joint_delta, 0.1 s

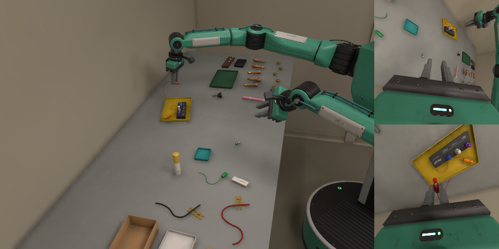R joints 110 64 -116 40 98 -84 31, 596 -811 139, 9 -11 -99, 85 53 2, 13. L joints 90 7 -80 88 91 -47 -135, 574 -244 218, 10 -79 -60, -61 -53 59, 24. Torso joints 537. Camera 1309 458 832, -43 -71 -55, -83 55 -7

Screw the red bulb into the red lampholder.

R500500500500500500500487
